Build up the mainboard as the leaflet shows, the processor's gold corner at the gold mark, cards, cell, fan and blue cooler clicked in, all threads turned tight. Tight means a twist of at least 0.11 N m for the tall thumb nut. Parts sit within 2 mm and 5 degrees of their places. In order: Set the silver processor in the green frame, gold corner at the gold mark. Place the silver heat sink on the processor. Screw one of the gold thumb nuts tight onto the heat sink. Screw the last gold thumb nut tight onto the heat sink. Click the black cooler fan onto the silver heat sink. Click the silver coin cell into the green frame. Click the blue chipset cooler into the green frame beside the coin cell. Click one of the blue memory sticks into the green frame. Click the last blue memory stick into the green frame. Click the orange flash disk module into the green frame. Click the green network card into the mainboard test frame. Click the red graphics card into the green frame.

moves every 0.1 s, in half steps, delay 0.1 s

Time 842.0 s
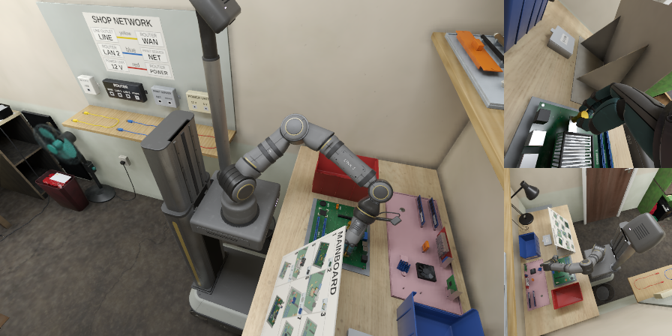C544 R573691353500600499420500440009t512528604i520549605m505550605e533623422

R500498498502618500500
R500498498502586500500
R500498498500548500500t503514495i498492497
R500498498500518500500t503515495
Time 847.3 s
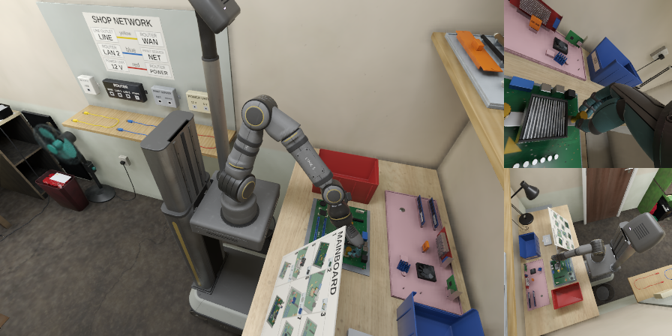C544 R573691353500600500551500414012t512525605i521549606m505550606e505600412

R500500500500624500500t501515496i498494497m500496497
R500500500500626500500t502519495i498492497m500493496
R500500500500624500500t502517495i498492497
R500500500500624500500t503516495m499492496
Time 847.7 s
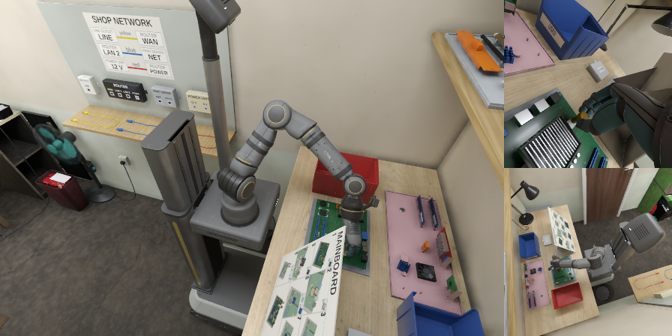C544 R573691353500600500478500403010t511527604i520548605m506550605e521613426

R500500498500624500500
R500500498502624500500
R500500498502624500500
R500500500502618500500
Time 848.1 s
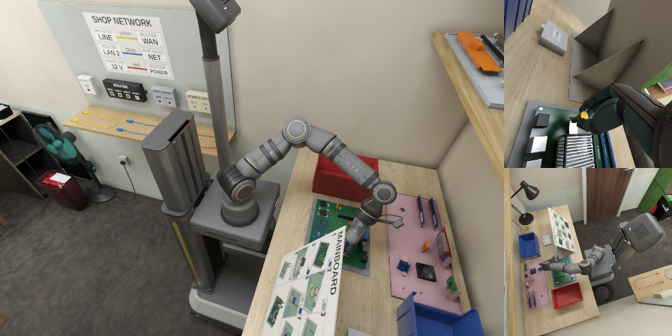C544 R573691353500600499414500448009t511528604i520549606m505550605e536627419

R500500500500586502500
R500500500502548501500
R500500500502518500500
hold
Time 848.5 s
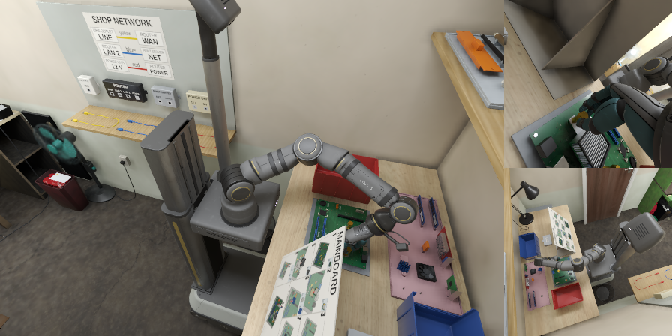C544 R573691353499600500400499504009t512528604i520549606m505550605e543633407

hold
R500500500500468500500t502511496i499493497m500494497
R500500500500434500500t501504499i500498499m500498499
R500500500500400500500t500499500i500501500m500501500
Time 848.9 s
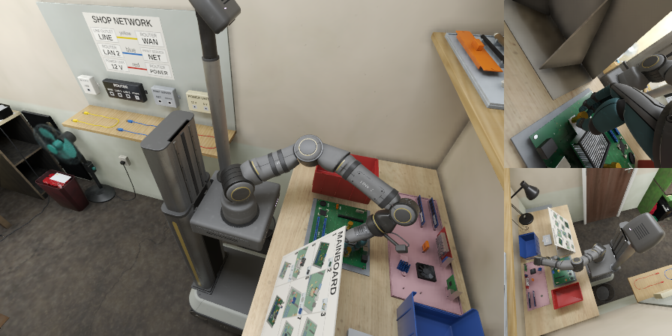C544 R573691353500600500400500502009t512528604i520549606m505550605e543633408

R500498498500384500500t499499500i499501500e450454582
R500498498500374500500t499498500i499501500m500502500
R500498498498372500500t499498500i500502500m500502500
R500498498498372500500t499496500i500503500m500504500
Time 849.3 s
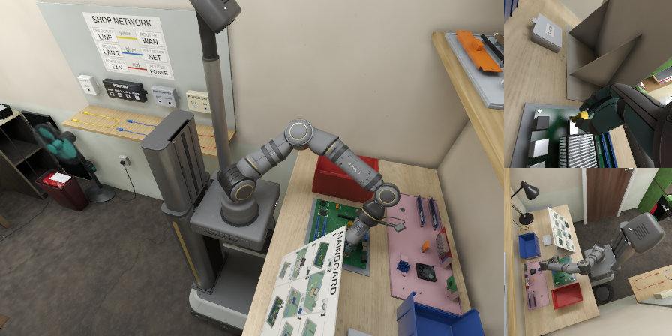C544 R573691353500600500421500439014t513526604i520551606m505552605e535625421

R500498498500372500500t500498500m500503500
R500500500500372500500i500503500
R498500499500374500500
R498500500500376500500
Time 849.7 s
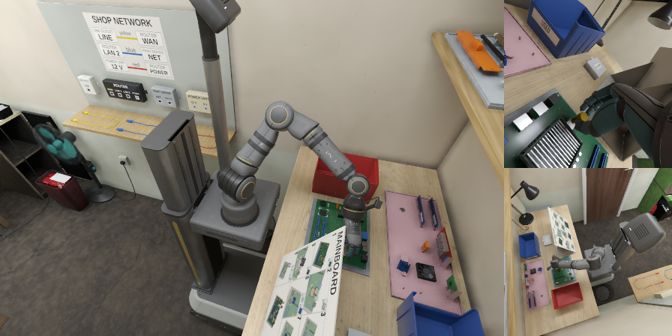C544 R573691353500600500491500400019t512523604i520555606m505555605e519611425

R500500498500382500500t501503500i500495500m501497500
R502500500500414498500t501505500i500493500m501495500
R501500498t500505500i500493499m500495500
R502500500500514500500t500499500i500493499m500494500
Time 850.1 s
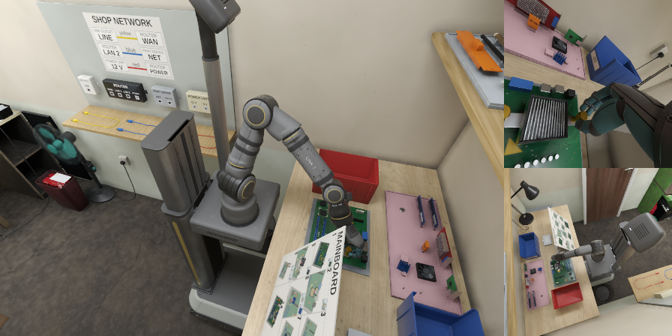C544 R573691353500600500560500420015t513525604i520552606m506553606e504598409

R502500500500558500500t500499500i500498500m500494500
R502500500500594500500t500505499i499497499m500499499
R500500500500614500500t501512497i499496498m499497497
R500500500500624500500t502517495i498494497m499495496
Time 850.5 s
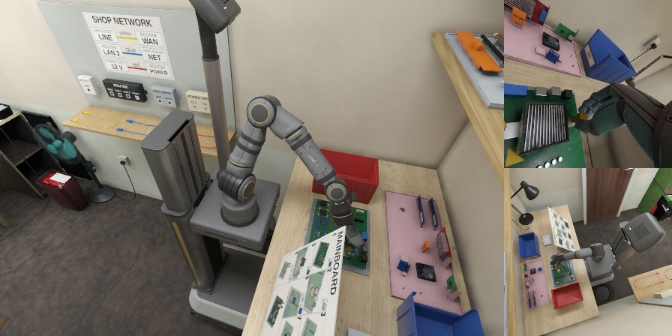C544 R573691353500600500537500407012t512524605i520549606m506549606e509602417

R500500500500626500500t503517494i498493497m499493496
R500500500500626500500
R500500498500624500500i499492497
R500500498500624502500t503515495
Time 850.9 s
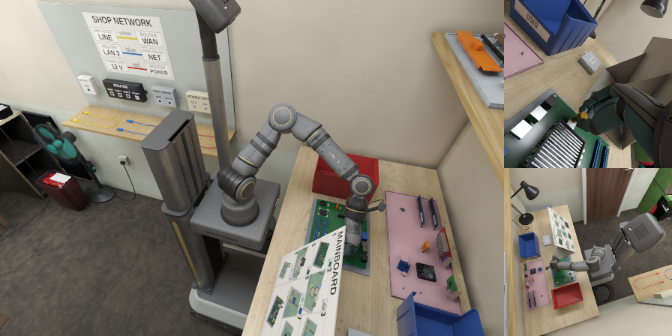C544 R573691353501600500459500409009t512528604i520549605m505550605e526618427

R500500498500624502500
R500500498500624500500
R500500498502618500500
R500498498502586500500
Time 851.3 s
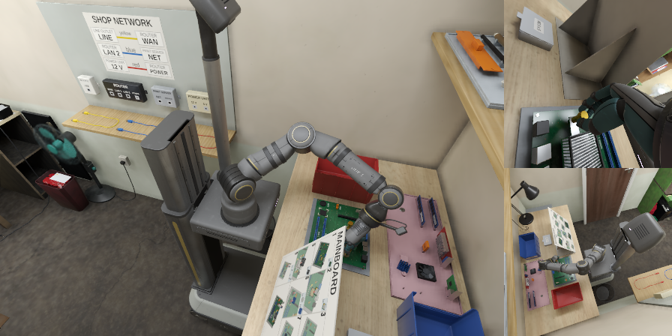C544 R573691353500600499406500466009t512528604i521549605m505550605e540630416

R500498498502544500500t502511497i498494498m500495498
R500498498500488500500t501504499i499498499m500498499
R500500498500442500500t500499500i500501500m500501500
R500498500500404500500t500499500i500501500m500501500
